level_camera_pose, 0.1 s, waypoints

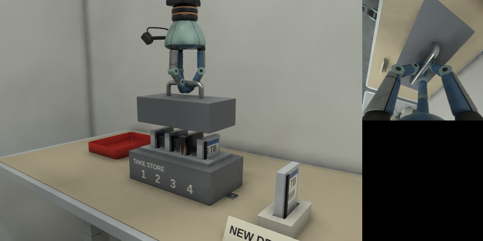R 9 54 716, 0 100 -1, 63 0 77, 0, tips 0 -6 145, 5 3 145, -5 3 145. Camera 290, 0 18 98, 100 0 0
R502513429500600499563500577000t500500500i500500500m500500500

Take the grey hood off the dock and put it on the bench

R496513422500600499563500577038t500526482i468481469m532481468
